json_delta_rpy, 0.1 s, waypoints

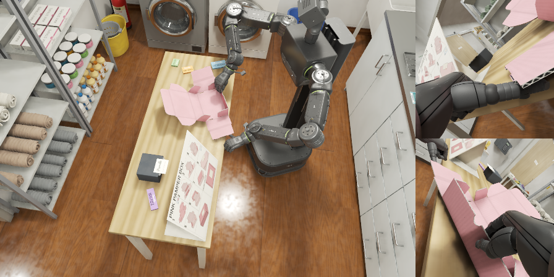R 493 -49 68, 8 4 -100, 88 47 9, 0, tips 17 39 103, 18 48 106, 4 42 104, -9 37 100, -23 42 92. L 567 296 -1, 44 4 -90, -90 -7 -44, 22, tips 90 0 67, 17 -36 53, 5 -33 54, -8 -32 49, -18 -32 46. Base. Camera 888 1046 1448, -14 -50 -86, -96 27 1

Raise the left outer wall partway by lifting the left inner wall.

{"right": {"position": {"x": 0.7, "y": -0.2, "z": -19.9}, "rotation": {"roll": 0.0, "pitch": 0.1, "yaw": 0.0}, "thumb": {"thumb_x": 4.4, "thumb_y": 40.0, "thumb_z": -34.2}, "index": {"index_x": -2.0, "index_y": -28.2, "index_z": -17.0}, "middle": {"middle_x": 0.0, "middle_y": -12.0, "middle_z": -7.8}, "ring": {"ring_x": 0.0, "ring_y": -2.8, "ring_z": -1.7}, "little": {"little_x": 0.1, "little_y": 0.9, "little_z": 0.0}}, "left": {"position": {"x": 5.1, "y": -2.7, "z": 7.9}, "rotation": {"roll": -0.1, "pitch": 0.0, "yaw": 0.0}, "thumb": {"thumb_x": 0.5, "thumb_y": 0.0, "thumb_z": -1.5}, "index": {"index_x": -0.1, "index_y": 0.5, "index_z": 0.6}, "middle": {"middle_x": 0.0, "middle_y": 0.7, "middle_z": 0.4}, "ring": {"ring_x": 0.0, "ring_y": 0.6, "ring_z": 0.3}, "little": {"little_x": 0.5, "little_y": 0.5, "little_z": 0.5}}, "base": {"forward": -0.2, "left": 0.0, "turn_left": 0.0}}
